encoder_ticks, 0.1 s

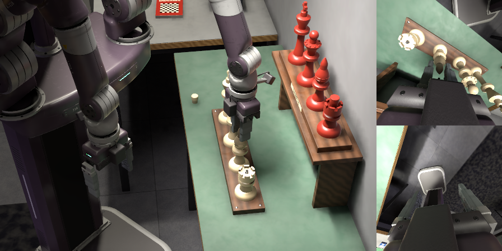R joints -8 14 25 128 0 12 8, 316 -152 202, 0 0 -100, 0 -100 0, 94. L joints 3 26 37 94 0 22 -117, 426 207 149, 1 0 -100, -91 40 -1, 30. Torso joints 804. Base. Camera 1049 -726 1163, -49 57 -66, 77 64 -2
1955,2203,2337,3510,2048,2190,2141,94,2080,2343,2472,3121,2046,2299,722,30,804,0,0,2048

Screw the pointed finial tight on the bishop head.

1954,2203,2337,3510,2048,2190,2141,94,2079,2344,2471,3119,2041,2302,1047,30,804,0,0,2048
